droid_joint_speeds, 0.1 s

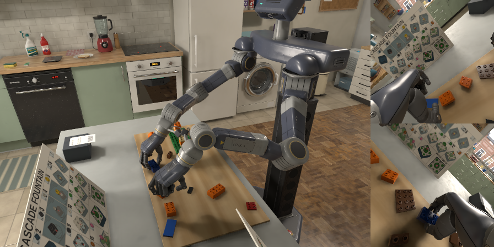R joints -9 66 -59 45 30 -62 37, 654 88 30, 0 0 -100, 97 25 0, 26, tips 15 25 124, 24 66 125, 6 66 125, -10 40 63, -21 39 57. L joints 47 65 -58 68 49 -70 6, 646 346 98, 0 0 -100, -100 3 0, 31, tips 15 -15 108, 16 -79 109, 6 -43 74, -10 -40 66, -21 -39 60. Torso joints 565. Base. Camera 767 972 699, -25 -84 -47, -95 30 -3

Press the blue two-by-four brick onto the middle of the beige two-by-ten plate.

[0.02, 0.05, 0.03, 0.04, 0.02, -0.08, -0.03, 0.89, 0.000, 0.000, 0.000, 0.000, 0.000, 0.000, 0.000, 0.000, 0.000, 0.000, -0.001, -0.009, 0.000, 0.000, 0.000, 0.00, 0.00, 0.00, 0.00, 0.00, 0.00, 0.00, 0.68, 0.000, 0.000, 0.000, 0.000, 0.000, 0.000, 0.000, 0.000, 0.000, 0.000, 0.000, 0.000, 0.000, 0.000, 0.000, 0.000, 0.000, 0.000, 0.00]
